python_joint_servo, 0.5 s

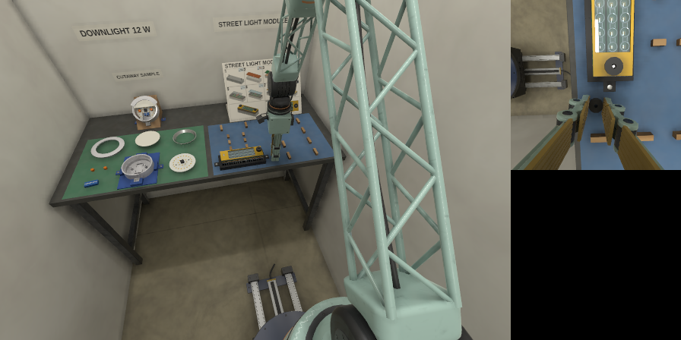R joints 4 45 110 0 25 96, 765 -51 41, 1 0 -100, 99 -17 1, 25. Torso joints 147. Camera 57 193 755, 65 -14 -74, -21 -98 0
arm.servo_j([0.069, 0.784, 1.912, -0.001, 0.438, 1.672])
arm.gripper.move(0.025)
torso.move(0.147)

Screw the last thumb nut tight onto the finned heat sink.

arm.servo_j([0.050, 0.717, 1.938, -0.002, 0.441, 1.288])
arm.gripper.move(0.016)
